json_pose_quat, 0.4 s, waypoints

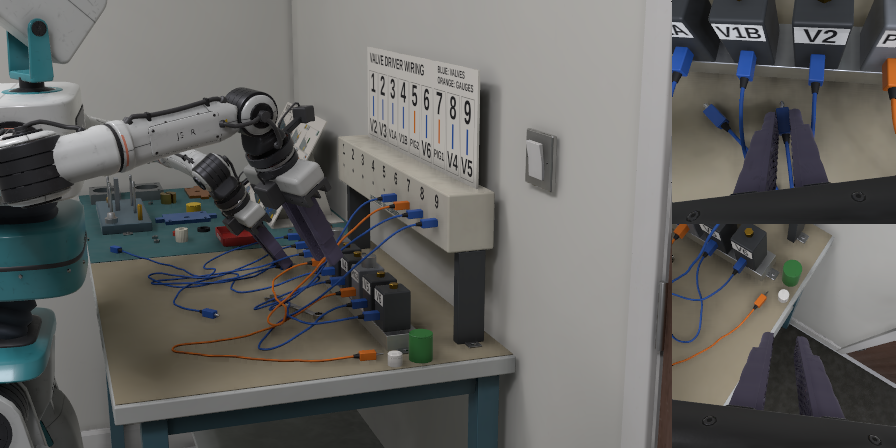R 512 -372 220, 44 25 -86, 49 -87 0, 23. L 525 241 33, 56 19 -81, 32 -95 0, 13. Base. Camera 264 -1794 626, 18 95 -24, 98 -19 -2
{"right": {"position": [0.512, -0.372, 0.220], "rotation": [0.066, -0.934, -0.244, -0.252], "gripper": 0.023}, "left": {"position": [0.525, 0.241, 0.033], "rotation": [0.050, -0.938, -0.155, -0.306], "gripper": 0.013}, "base": [0.000, 0.000, 0.000]}

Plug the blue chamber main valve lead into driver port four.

{"left": {"position": [0.524, 0.230, 0.159], "rotation": [0.043, -0.941, -0.128, -0.310], "gripper": 0.000}}
